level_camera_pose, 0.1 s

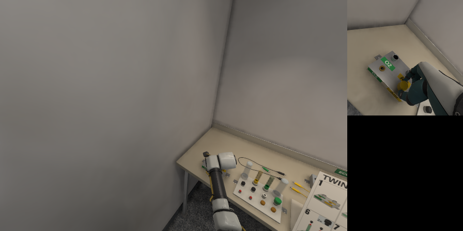R 282 666 515, 0 100 1, 46 -1 89, 11, tips 15 29 124, 15 66 125, 6 44 63, -10 43 56, -22 42 51. Base. Camera 719, 0 49 87, 100 0 0
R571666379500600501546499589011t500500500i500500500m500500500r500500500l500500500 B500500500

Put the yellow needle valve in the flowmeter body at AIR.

R571667379500600500546500589011t500496500i500504500m500500502r500499502l500500501
